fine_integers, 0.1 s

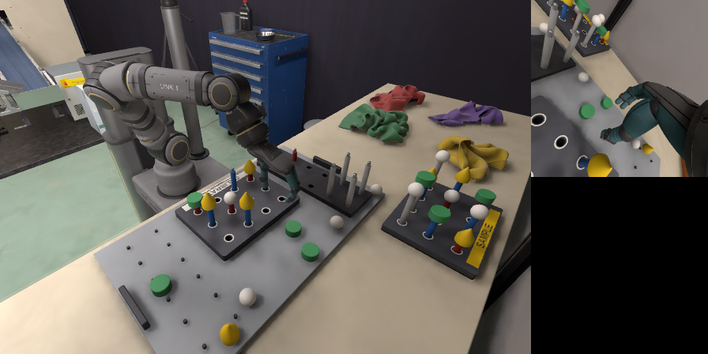R 503 25 142, -2 0 -100, 99 12 -2, 51, tips 13 8 105, 20 71 105, 5 71 105. Base. Camera 799 -297 514, -57 55 -61, 70 71 -1
50337,2464,14194,-20772,-23447,218,5063,1251,768,10458,1957,7070,10511,548,7113,10522,0,0,0

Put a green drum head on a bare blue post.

53191,5107,9334,-20286,-23970,126,5099,1258,801,10457,1954,7087,10511,543,7096,10524,-1,2,1
